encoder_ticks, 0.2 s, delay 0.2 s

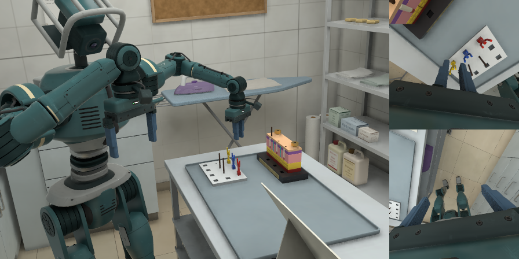R joints 96 34 -65 106 -76 115 -103, 396 -128 1229, 0 0 -100, 0 -100 0, 110. L joints 86 117 -99 114 86 -77 -4, 217 550 998, 0 1 -100, -2 -100 -1, 21. Torso joints 491. Base. Camera 1110 -698 1573, -63 70 -33, 75 65 -6
3146,2431,1304,3254,1184,3359,872,110,3024,3384,920,3347,3026,1170,1999,21,491,0,0,2048

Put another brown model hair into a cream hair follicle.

3146,2431,1304,3253,1184,3360,872,110,2988,3459,838,3497,2954,1255,1756,21,491,0,0,2048
